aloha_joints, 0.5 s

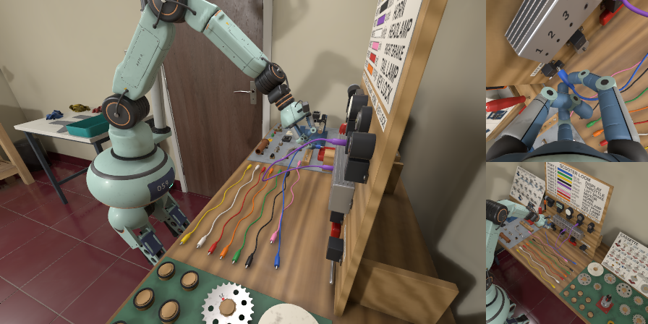R joints -19 24 102 -66 22 -117, 609 124 1007, 63 -12 -77, -77 -24 -59, 18, tips 0 28 101, 13 3 143, -8 -3 141. Torso joints 268. Base. Camera 658 -554 1305, -35 80 -48, 92 38 -4
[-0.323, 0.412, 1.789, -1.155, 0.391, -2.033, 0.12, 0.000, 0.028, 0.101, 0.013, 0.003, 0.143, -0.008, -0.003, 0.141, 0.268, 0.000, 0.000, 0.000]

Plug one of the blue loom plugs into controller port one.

[-0.315, 0.441, 1.728, -1.123, 0.409, -2.067, 0.02, 0.000, 0.028, 0.101, -0.003, -0.001, 0.135, 0.011, -0.005, 0.129, 0.268, 0.000, 0.000, 0.000]
